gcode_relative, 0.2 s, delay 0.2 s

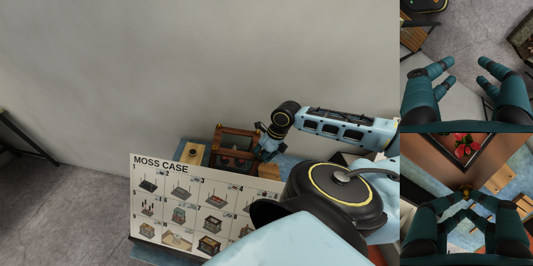R 237 -480 208, 2 -2 -100, -19 -98 1, 9, tips 16 -12 129, 19 13 129, -19 4 131, -19 -6 130. L 442 395 297, 1 0 -100, 10 100 0, 36, tips 19 26 131, 19 -26 131, -19 -26 131, -19 26 131. Base. Head -39 44. Camera 113 -49 698, 56 -45 -69, -62 -78 0

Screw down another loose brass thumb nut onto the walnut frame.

T1 G91 G1 X0.0 Y0.0 Z0.0 A0.0 B0.0 C0.0 S0.0
